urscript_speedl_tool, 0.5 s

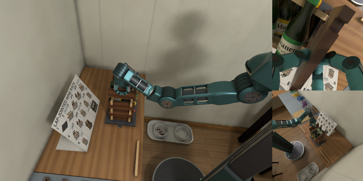R -14 715 686, 1 100 4, -7 4 -100, 5, tips 0 -21 152, 5 3 148, -5 3 151. Base. Camera 1026, 7 71 70, 100 -10 0

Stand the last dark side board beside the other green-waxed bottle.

speedl(in_tool([0.001, -0.001, 0.009, 0.00, 0.00, -0.01]), a=5)
rq_move(196)
set_thumb([0.000, 0.000, 0.000])
set_index([0.000, 0.000, 0.000])
set_middle([0.000, 0.000, 0.000])
set_base([0.000, 0.000, 0.000])
